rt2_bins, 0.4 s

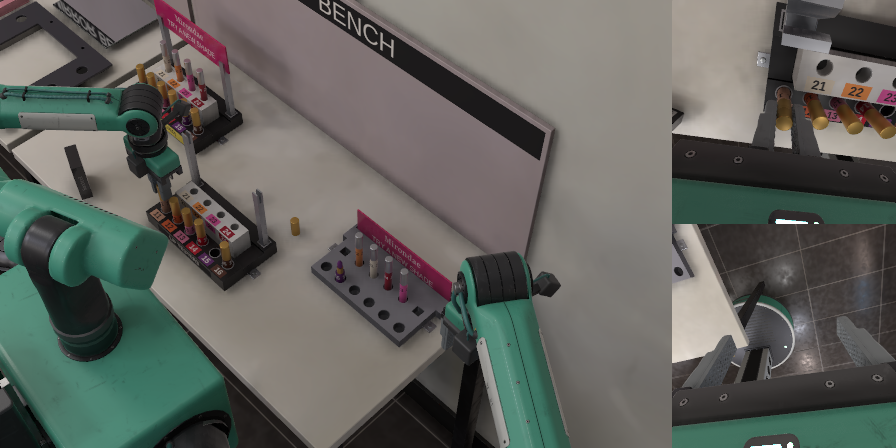R 460 -294 282, 0 0 -100, 0 -100 0, 110. L 364 434 88, 0 0 -100, 7 -100 0, 16. Camera -82 -697 1434, 38 50 -78, 78 -63 -3

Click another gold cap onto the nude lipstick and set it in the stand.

0 128 128 128 128 128 128 0 128 128 120 128 128 128 255
